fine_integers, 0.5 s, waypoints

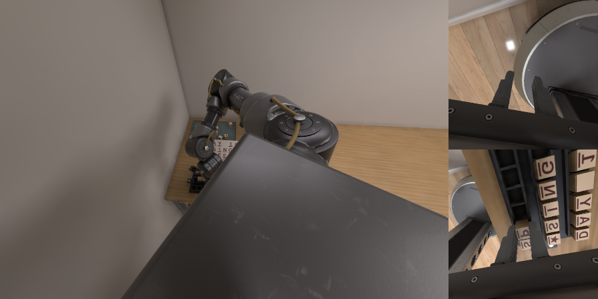R 289 -282 890, 0 0 -100, 47 -88 0, 19. L 73 254 480, 0 0 -100, 0 -100 0, 30. Base. Head -58 53. Camera 90 -63 1572, 32 -51 -79, -85 -53 0
28902,-28173,88998,-30439,-7618,7,1880,7292,25380,47964,-31381,18,71,2999,0,0,0,-10104,9189

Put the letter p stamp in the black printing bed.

28926,-28190,88586,-30438,-7607,-22,2980,7292,25380,47969,-31378,18,67,2999,-1,0,2,-10101,9188
